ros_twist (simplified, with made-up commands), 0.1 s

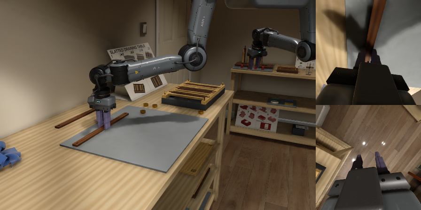R 408 -378 144, 29 -20 -94, -10 -98 18, 40. L 155 631 24, 0 -1 -100, -76 -65 0, 21. Base. Camera -882 873 469, 86 -40 -32, -42 -91 0

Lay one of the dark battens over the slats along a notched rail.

right_twist: {linear: {x: 0.000, y: 0.000, z: 0.000}, angular: {x: 0.00, y: 0.00, z: 0.00}}
right_gripper: {position: 0.040}
left_twist: {linear: {x: -0.002, y: 0.001, z: 0.093}, angular: {x: 0.00, y: 0.00, z: 0.00}}
left_gripper: {position: 0.000}
cmd_vel: {linear: {x: 0.000, y: 0.000}, angular: {z: 0.00}}
